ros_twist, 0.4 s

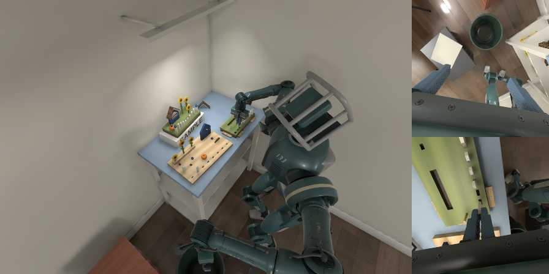R 188 -444 103, 1 1 -100, -74 67 0, 5. L 459 341 240, 0 0 -100, 0 -100 0, 110. Base. Camera 427 508 1060, 0 -66 -75, -100 7 -6

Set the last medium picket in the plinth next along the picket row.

right_twist: {linear: {x: -0.034, y: -0.038, z: -0.024}, angular: {x: 0.01, y: 0.00, z: 0.01}}
right_gripper: {position: 0.000}
left_twist: {linear: {x: 0.000, y: 0.000, z: 0.000}, angular: {x: 0.00, y: 0.00, z: 0.00}}
left_gripper: {position: 0.110}
cmd_vel: {linear: {x: 0.000, y: 0.000}, angular: {z: 0.000}}
